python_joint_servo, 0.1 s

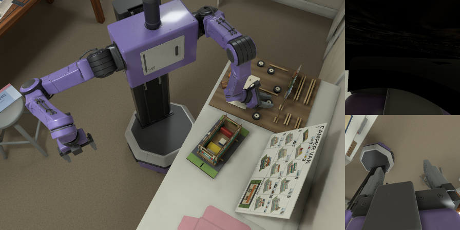R joints 135 108 68 124 -26 -152 82, 330 -460 230, 0 0 -100, 0 -100 0, 94. L joints 115 -6 -4 123 -96 -74 32, 405 423 27, 39 82 -42, -90 43 0, 38. Torso joints 740. Base. Camera 900 -333 1298, -45 21 -87, 46 89 -3
right.servo_j([2.354, 1.893, 1.179, 2.167, -0.450, -2.652, 1.432])
right.gripper.move(0.094)
left.servo_j([2.001, -0.111, -0.065, 2.155, -1.676, -1.298, 0.566])
left.gripper.move(0.038)
torso.move(0.740)
base.move(0.000, 0.000, 0.000)

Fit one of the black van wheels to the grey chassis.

left.servo_j([2.004, -0.110, -0.064, 2.158, -1.676, -1.299, 0.564])
left.gripper.move(0.028)
